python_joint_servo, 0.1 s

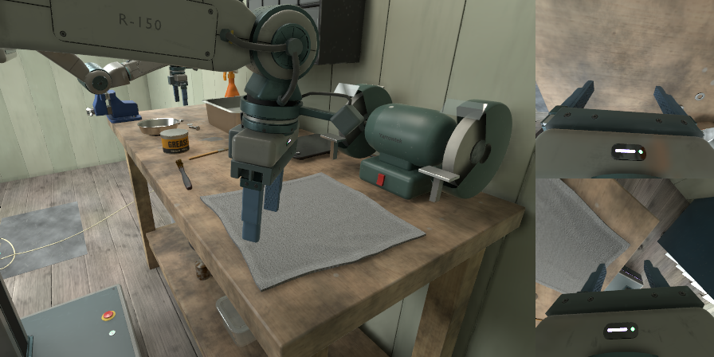R joints -6 78 78 83 -85 39, 415 -719 115, -6 7 -100, -77 -63 0, 69. L joints 42 22 63 17 -106 -10, 685 463 66, 0 0 -100, 0 -100 0, 110. Torso joints 847. Camera 230 -1034 327, 48 78 -40, 85 -53 -1
right.servo_j([-0.111, 1.366, 1.364, 1.449, -1.490, 0.672])
right.gripper.move(0.069)
left.servo_j([0.727, 0.387, 1.094, 0.298, -1.847, -0.180])
left.gripper.move(0.110)
torso.move(0.847)

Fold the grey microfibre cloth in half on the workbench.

right.servo_j([-0.093, 1.233, 1.325, 1.319, -1.464, 0.641])
right.gripper.move(0.032)
left.servo_j([0.727, 0.387, 1.093, 0.297, -1.846, -0.181])
